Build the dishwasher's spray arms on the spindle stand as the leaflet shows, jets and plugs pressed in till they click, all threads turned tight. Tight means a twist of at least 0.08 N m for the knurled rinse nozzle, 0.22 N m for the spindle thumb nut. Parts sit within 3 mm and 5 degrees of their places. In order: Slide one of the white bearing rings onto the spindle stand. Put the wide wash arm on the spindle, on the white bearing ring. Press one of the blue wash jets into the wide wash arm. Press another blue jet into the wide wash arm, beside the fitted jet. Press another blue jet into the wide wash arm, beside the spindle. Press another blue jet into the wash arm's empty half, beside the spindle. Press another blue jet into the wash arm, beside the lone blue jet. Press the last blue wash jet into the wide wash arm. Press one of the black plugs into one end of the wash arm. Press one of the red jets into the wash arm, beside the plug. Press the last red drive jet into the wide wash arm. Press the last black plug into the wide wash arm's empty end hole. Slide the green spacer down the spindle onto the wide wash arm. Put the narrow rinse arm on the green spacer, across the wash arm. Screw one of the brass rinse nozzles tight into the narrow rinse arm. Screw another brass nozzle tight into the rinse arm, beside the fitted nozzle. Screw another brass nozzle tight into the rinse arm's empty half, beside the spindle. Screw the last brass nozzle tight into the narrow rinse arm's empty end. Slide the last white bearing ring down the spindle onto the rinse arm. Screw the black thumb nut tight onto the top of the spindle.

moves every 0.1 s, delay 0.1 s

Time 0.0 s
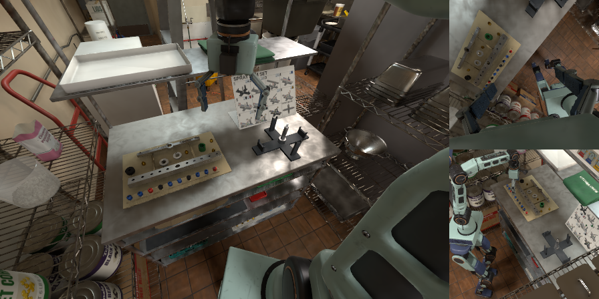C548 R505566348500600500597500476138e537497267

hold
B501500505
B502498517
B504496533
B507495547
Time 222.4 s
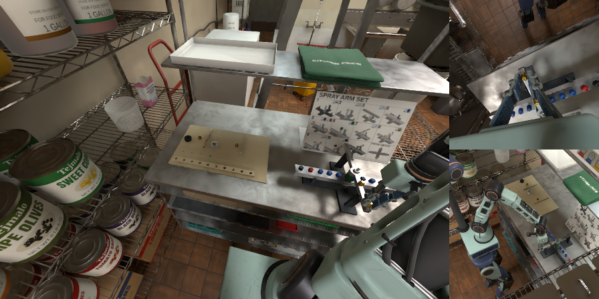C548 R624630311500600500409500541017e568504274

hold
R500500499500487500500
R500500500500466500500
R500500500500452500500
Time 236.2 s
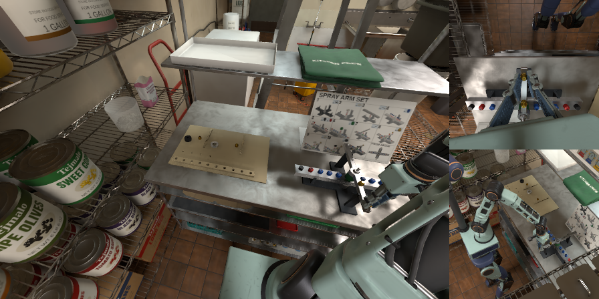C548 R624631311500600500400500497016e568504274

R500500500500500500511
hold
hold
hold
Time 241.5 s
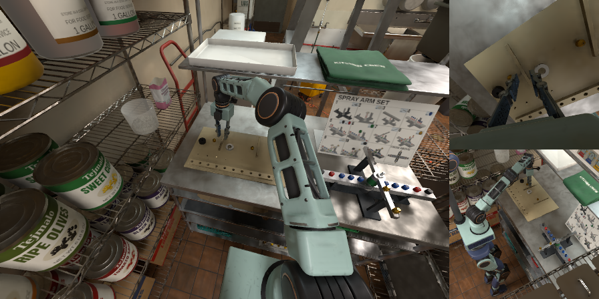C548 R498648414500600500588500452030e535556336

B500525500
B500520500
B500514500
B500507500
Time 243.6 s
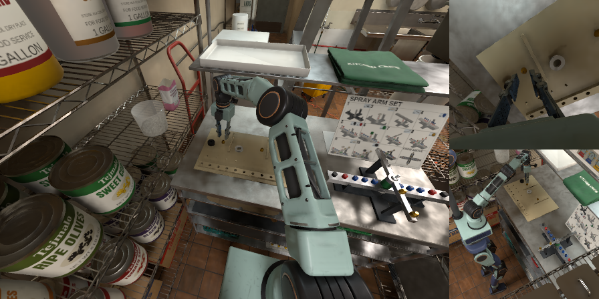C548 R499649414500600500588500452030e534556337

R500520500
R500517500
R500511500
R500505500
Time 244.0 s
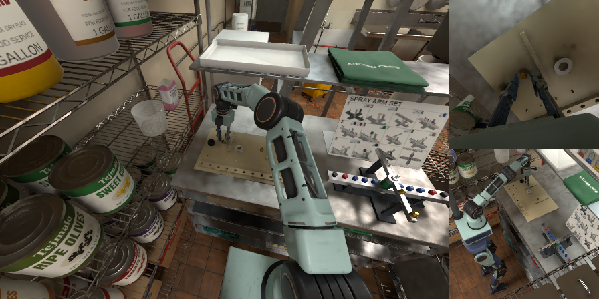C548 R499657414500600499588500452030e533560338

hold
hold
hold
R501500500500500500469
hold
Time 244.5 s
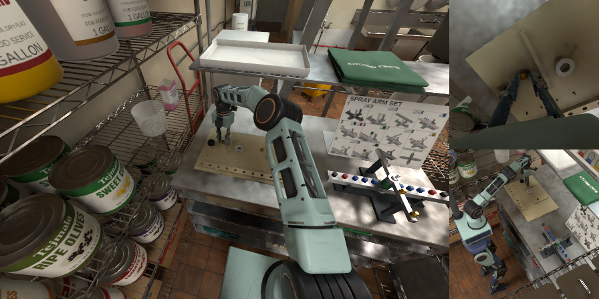C548 R499659414500600500588500452030e533561338

hold
hold
hold
hold
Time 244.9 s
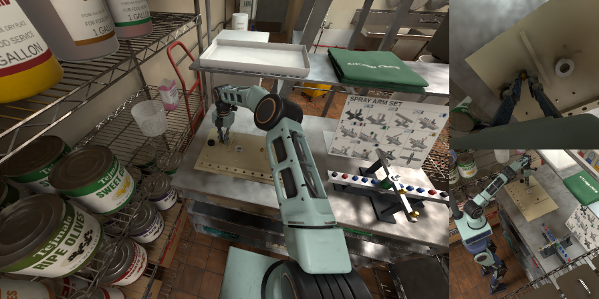C548 R499659414500600500588500452016e533561338

hold
hold
R504487499500498500500
R512475496500496500500
R527474490501492501500
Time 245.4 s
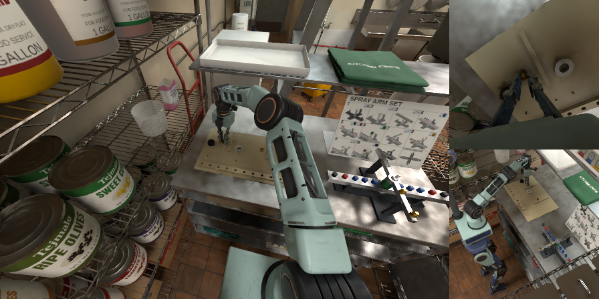C548 R500657413500600500588499453016e534559337

R540482485500488501500
R547488483499485500500e539476487
R550491482499485499500e539480486
R550493482499485500500
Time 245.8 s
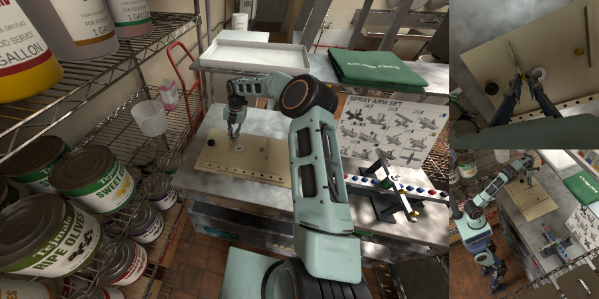C548 R515648408500600501595501469016e548546332

R549493482499484500500
R550493483499484500500
R549493483499485499500
R549493482500485499500
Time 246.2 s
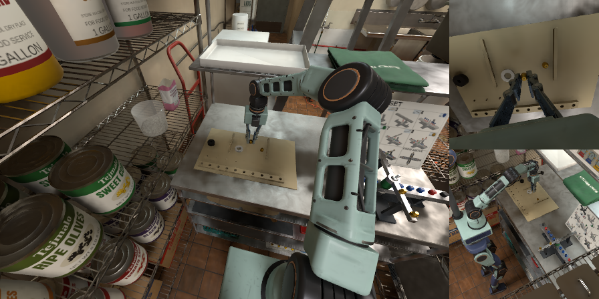C548 R537645400499600500600501492016e563538324

R549493482500485500500e531491479
R549493482499485500500e531494479
R550493483499485500500e529495479
R548493483499485500500e526496479
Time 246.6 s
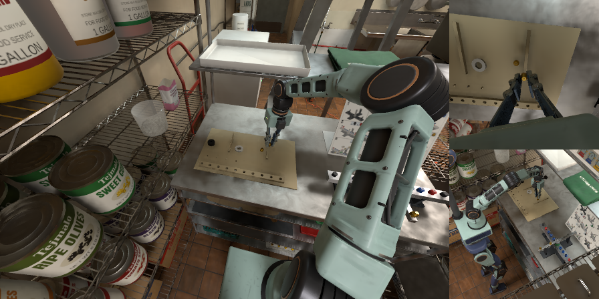C548 R559642392500600501599500515016e577533315

R549493482500485499500e524496478
R549494482500485499500
R549493483500484500500
R549493483499484500500
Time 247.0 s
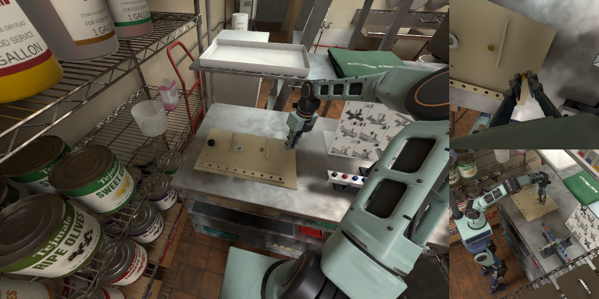C548 R580639384500600501593500538016e588531305

R550493482499485500500
R550493483500485500500e521504479
R549493483500485499500e521506479
R549493482500485499500
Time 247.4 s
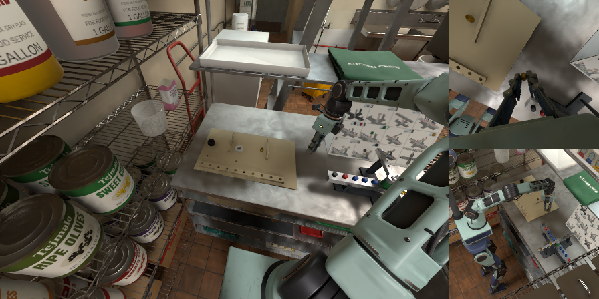C548 R602636377499600500581501559016e597532295

R548493482500485500500
R549493483500484500500
R549494483500484499500
R549493483500485499500
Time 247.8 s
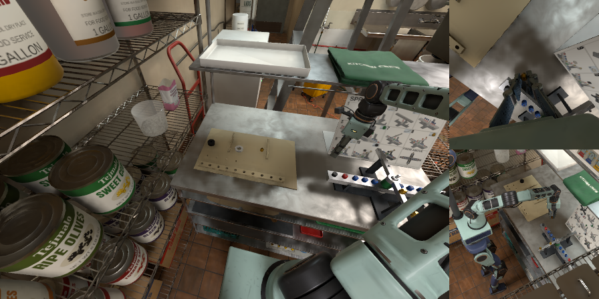C548 R624632369499600500565500576016e605535287

R549493483500485499500
R549493482500485499500e516516490
R548493482500485499500
R548493483500485500500
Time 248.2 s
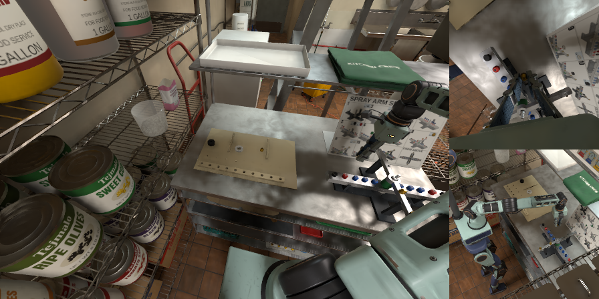C548 R646629361500600500545500589016e611541282

R544494485500486500500
R534496488499489499500
R521497492499493498500
R509499497
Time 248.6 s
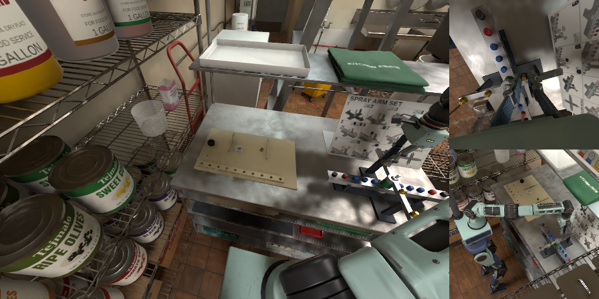C548 R664627354499600500526500596016e615549282

hold
R500500501
hold
hold
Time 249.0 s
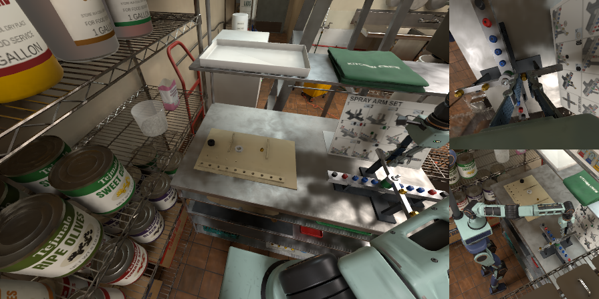C548 R667627353500600500524500597016e616549282

hold
hold
R505502499
R510504498
R508506498
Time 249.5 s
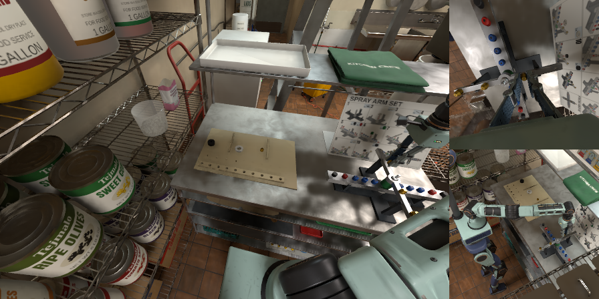C548 R668627353500600500524500597016e616550282

R502507499501500500500
R500507500
R500505500
R500504500
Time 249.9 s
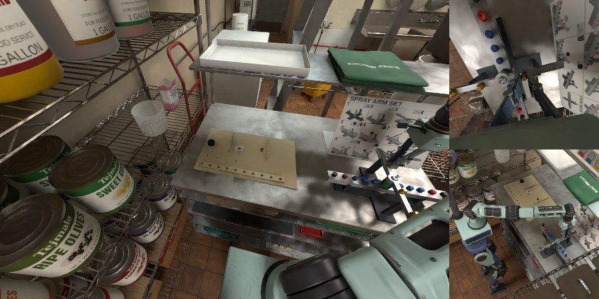C548 R670630353500600501524499597016e617552282

hold
hold
R500501500
hold
R500502500
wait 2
R500502500500522500500
R500502500500544500500
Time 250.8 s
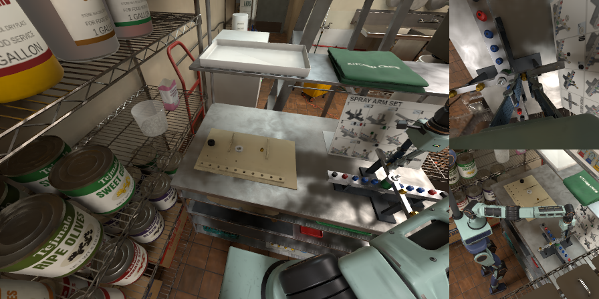C548 R670630353500600500524500597016e617552282

R500502500500551501500e498498503
R500502500500552501500
R499502500500553501500
R499502500499552500500
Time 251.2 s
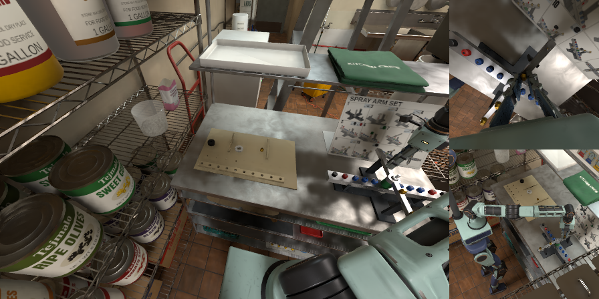C548 R669630353500600501582500558016e616550284

R499501500499553501500
R499501500500552501500e497497504
R500501501500551500500
R500501501500552500500
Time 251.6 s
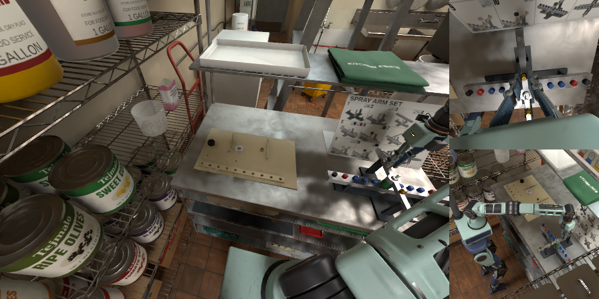C548 R669630352500600500598500482016e613547286

R500501501500552501500
R500501501500551501500e497498504
R500501501500551500500
R500501501500551500500
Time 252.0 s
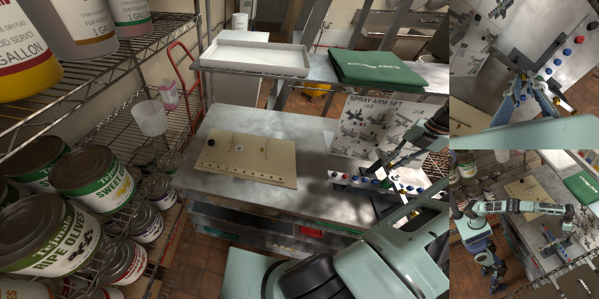C548 R669631353500600500556500417016e611546288

R500501501500552500500
R500501501501552500500
R500501501501552500500e497497504
R501501501500552501500
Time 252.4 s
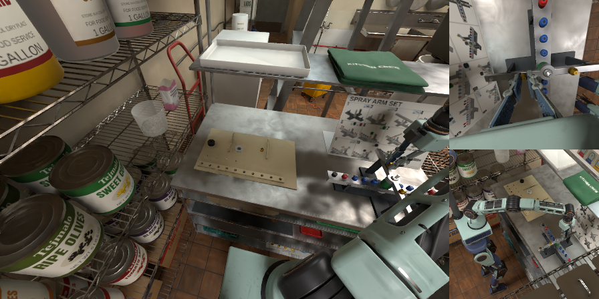C548 R669631353500600500481500402016e609544291

R501501501500552501500
R501501501500551500500
R500501501500551499500
R501501501500552500500
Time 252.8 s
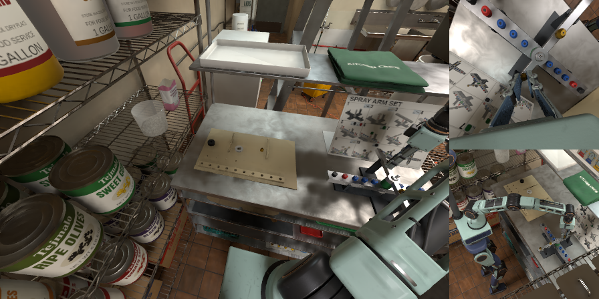C548 R669631353499600500417500444016e607544294

R501501501500552500500e497500505
R501501500500548500500
R501501500500530500500
R501501500500510500500
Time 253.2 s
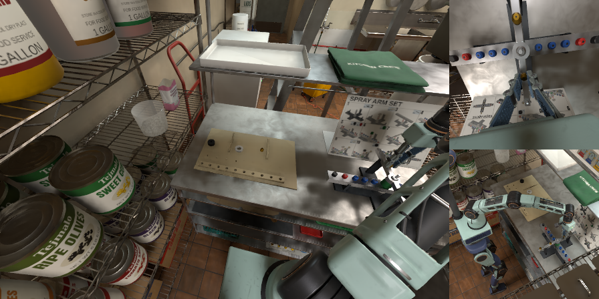C548 R669631353500600500402500518016e605542296

hold
hold
R500501501500500500510
R500501500500500500509
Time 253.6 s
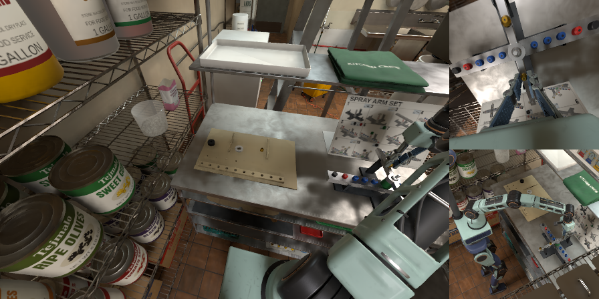C548 R670631353500600500404500527016e604542296

hold
hold
R500499500500496500500
R500500500500477500500
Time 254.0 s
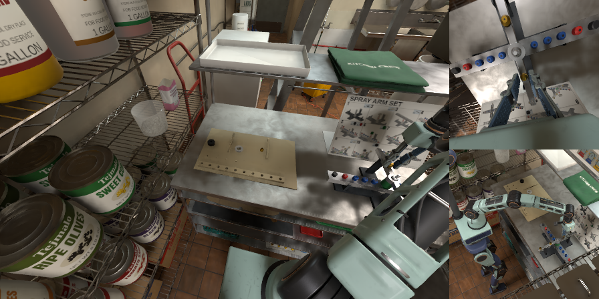C548 R669631353500600500404500527025e604542296

R500500500500457500500
R500500500500449500500
R500500501500448500500
R500500500500447500500e507503491
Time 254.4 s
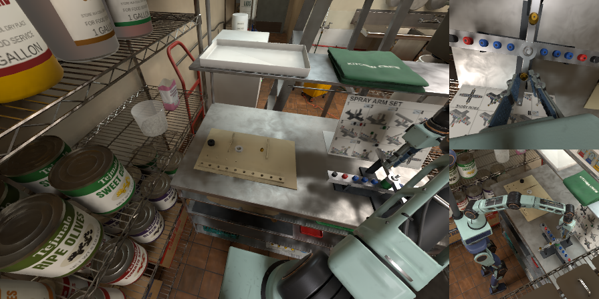C548 R669631353500600500404500474025e606543295

R499500500500447500500
R500500499500447500500
R500500500500448500500
R500500500501448500500
